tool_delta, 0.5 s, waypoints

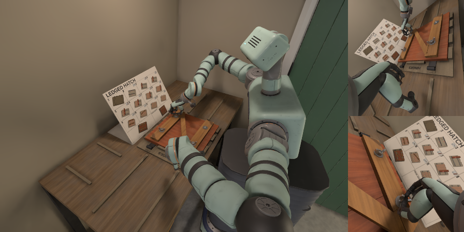R 20 654 884, 0 100 2, -99 0 13, 4, tips 14 28 90, 15 51 91, 6 38 53. L 0 591 479, 0 100 0, 38 0 -93, 27, tips 13 -12 91, 13 -67 91, 6 -37 62. Base. Camera 713, 1 60 80, 100 -1 0

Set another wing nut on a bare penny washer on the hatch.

R501499503500500500496t501505498i501495497m500500500 L500500500500500500499t501500500i500500500m500500500 B500500500
